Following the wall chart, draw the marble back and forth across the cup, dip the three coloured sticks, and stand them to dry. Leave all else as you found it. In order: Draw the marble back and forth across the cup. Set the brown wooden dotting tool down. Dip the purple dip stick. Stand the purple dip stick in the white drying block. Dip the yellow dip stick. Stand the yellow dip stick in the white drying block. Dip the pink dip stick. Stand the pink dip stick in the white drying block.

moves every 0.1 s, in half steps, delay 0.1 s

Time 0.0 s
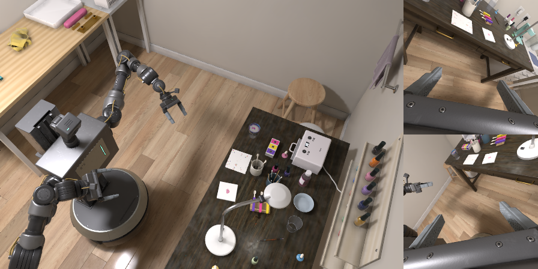C556 R391819400567560544532531410110e326800314 L457857516552557436448462423110e376827603

hold
R500496500 L500496500
R500486500e500486500 L500486500e500486500
R500472500e500472500 L500472500e500472500
R498460501e500460500 L500460500e500460500
R498450501e499454503 L500450500e500456500
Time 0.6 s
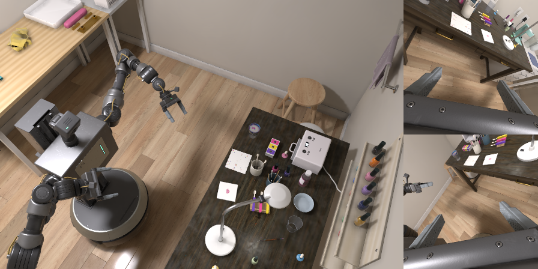C556 R391815400567560544532531410110e326798314 L457853516552557436448462424110e376824603

R500448500e499452503 L500448500e500456500
R500454500e500456500 L500454500e500458500
R500458500e500458500 L500456500e500458500
R500458500e500458500 L500456500e500458500
R500458500e500458500 L500458500e500458500
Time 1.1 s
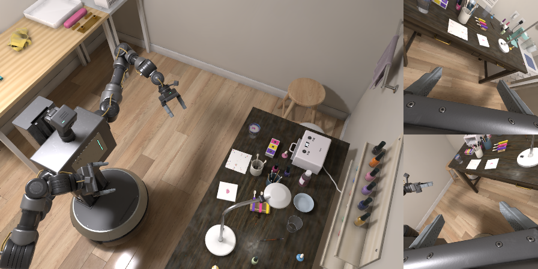C556 R391803400567560544532531410110e326786315 L457841516552557436448462424110e376813603

R500458500e502460499 L500460500e500458500
R500460500e502460499 L500460500e500458500
R500458500e500458500 L500458500e500458500
R499460498e499460498 L499460498e500460500
R499458498e499458498 L499458498e500458500
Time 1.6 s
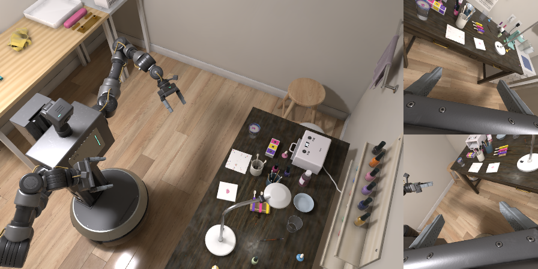C556 R391793400567560544532531410110e326775315 L457831516552557436448462423110e376802603

R500456500e500456500 L500456500e500454500
R500460500e500458500 L500458500e500456500
R500466500e501462497 L500466500e498460501
R500480500e501472497 L500480500e498470501
hold
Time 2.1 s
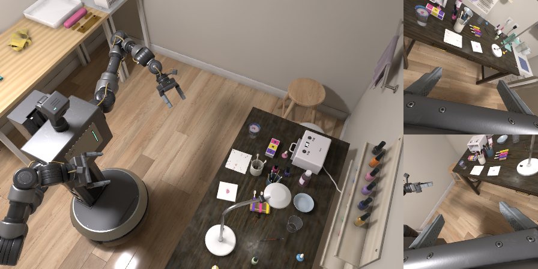C556 R391783400567560544532531410110e326765314 L457821516552557436448462423110e376792603

hold
hold
hold
hold
hold
B505500493
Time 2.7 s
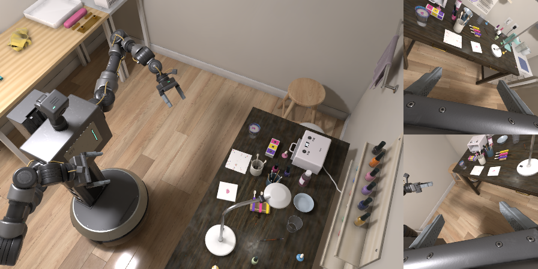C556 R391783400567560544532531410110e326763314 L457821516552557436448462424110e376790603

B514500480
R503500496 L503500496 B525499463
L507502492 B534498450
B542498439
R501502494 L501500494 B548497433
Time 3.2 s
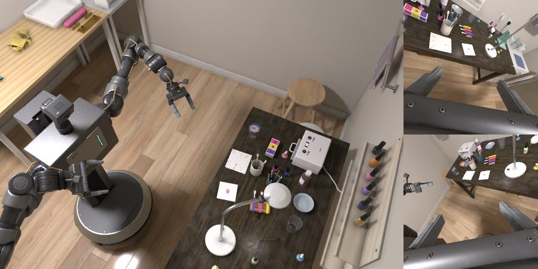C556 R393782386572560536521530407110e320763310 L472821494544557431439462430110e397790593

B551497427
L500498497 B552496424
B549497428
B545497435
R496498502 L496498502 B538498446
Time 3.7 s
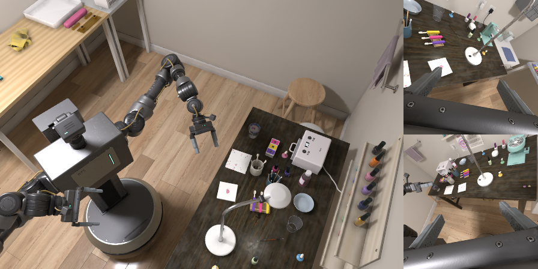C556 R393783354579560516496531405110e302764300 L498821437525557422423462448110e451790553

L495498506 B530498457
B520499473
R498498506 B509499487
R501498506 L500498507
hold
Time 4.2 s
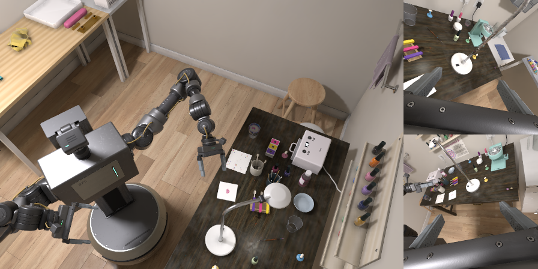C556 R390783341580560507486531406110e293764296 L503821412516557420418462457110e473790528

hold
L499500497
hold
hold
hold
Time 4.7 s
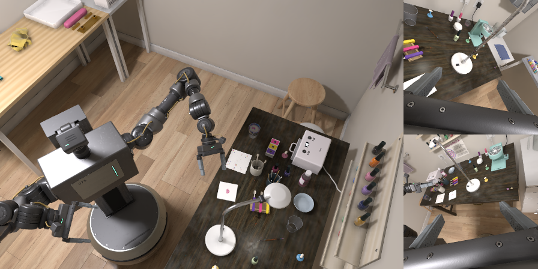C556 R390783341580560507486531406110e293763296 L503821412516557419418462457110e473790528

hold
hold
hold
B500500500 E506500
E526502
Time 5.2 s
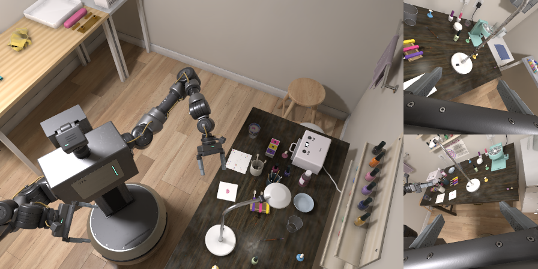C556 R390783341580560507486531406110e293763296 L503821412516557419418462457110e473790528

E557505
E592507
E621510
E638511
E641511
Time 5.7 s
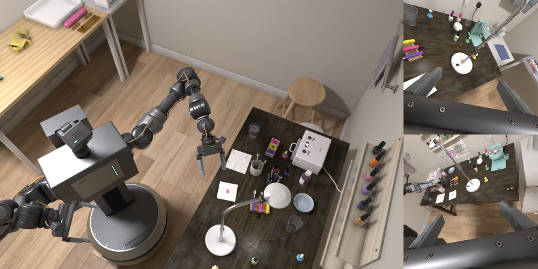C556 R390783341580560507486531406110e293763296 L503821412516557419418462457110e473790528

E631510
E607508
E572506
hold
hold
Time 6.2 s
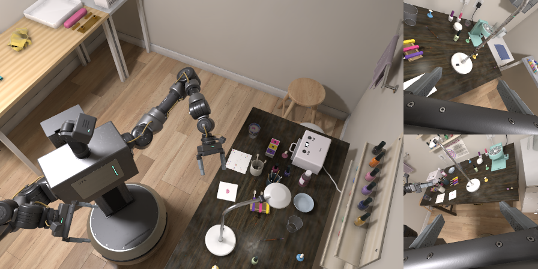C556 R390783341580560507486531406110e293763296 L503821413516557419418462457110e473790528

hold
hold
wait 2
L504502498
L521512487500494502500
L543526474500486504482
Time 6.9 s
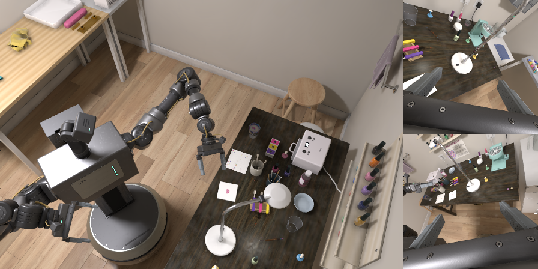C556 R390782341580560507486531406110e293763296 L503821412516557419418462457110e473790528

L570546457500480506500
L588560446502478504469
L599566440506478504500
L601564438510476502477
L601558436512474502500
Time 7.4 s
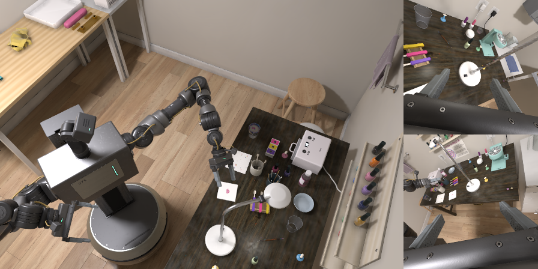C556 R390782341580560507486531406110e293763296 L521832402526559423427460445079e488797515

L601556434514474501488
L601554432516472501500
L599554430518468499488e556566356
L597554430522466499500e544548350
L595554428524462497487e533536339
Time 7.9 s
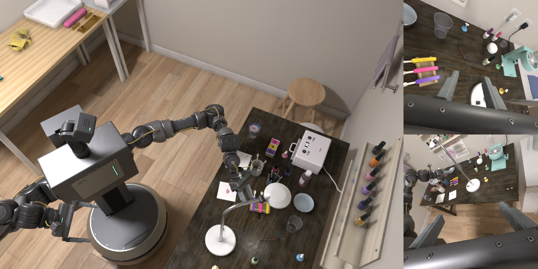C556 R390783341580560507486530406110e293764296 L546847386540568439443466425042e506816485

L587560426524460495500e521522341
L579566427524456493500e507516338
L569566431524454491500
L557570436522452489500
L540574444521452487500
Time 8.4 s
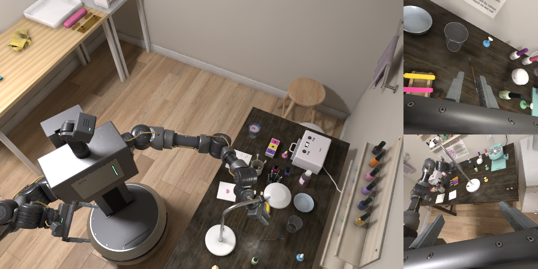C556 R390782341580560507485531406110e293763296 L568863367558576471472485405029e511822445

L526574451517454485497
L511560468513462487500
L503544484508472488500
L500522496504484492500
hold
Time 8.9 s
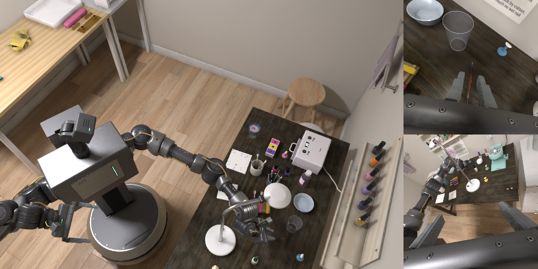C556 R390783341580560507485531406110e293763296 L574880357569572504506500400026e502826415

hold
hold
hold
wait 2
L494518496
L488536492498500500500
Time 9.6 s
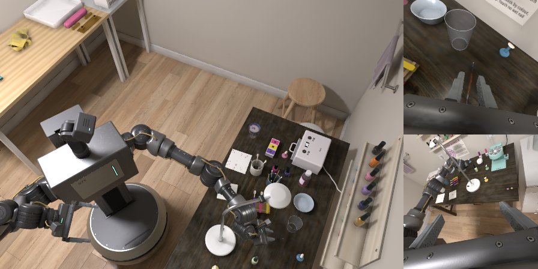C556 R390783341580560507486531406110e293763296 L574881357570571506508501400026e502827414

L486546489
L488540492
L488532496
L492524500
L496514500
